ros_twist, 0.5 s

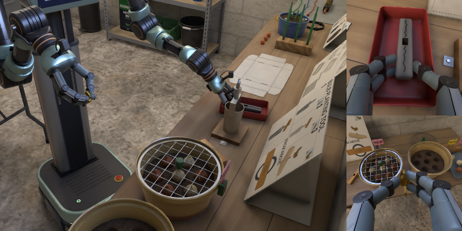R 585 -212 332, 77 16 -62, 20 -98 0, 7, tips 0 -15 145, 12 9 146, -12 10 146. L 573 435 28, 58 38 -72, 55 -84 0, 24, tips 0 21 146, 12 -20 147, -12 -20 147. Base. Camera 1250 -527 804, -59 55 -59, 66 75 4

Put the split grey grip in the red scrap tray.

right_twist: {linear: {x: 0.000, y: 0.000, z: 0.000}, angular: {x: 0.00, y: 0.00, z: 0.00}}
right_gripper: {position: 0.000}
right_thumb: {thumb_x: 0.000, thumb_y: 0.000, thumb_z: 0.000}
right_index: {index_x: 0.000, index_y: 0.000, index_z: 0.000}
right_middle: {middle_x: 0.000, middle_y: 0.000, middle_z: 0.000}
left_twist: {linear: {x: 0.000, y: 0.000, z: 0.000}, angular: {x: 0.00, y: 0.00, z: 0.00}}
left_gripper: {position: 0.036}
left_thumb: {thumb_x: 0.000, thumb_y: 0.011, thumb_z: -0.001}
left_index: {index_x: 0.000, index_y: -0.009, index_z: 0.000}
left_middle: {middle_x: 0.000, middle_y: -0.013, middle_z: 0.000}
cmd_vel: {linear: {x: 0.000, y: 0.000}, angular: {z: 0.000}}
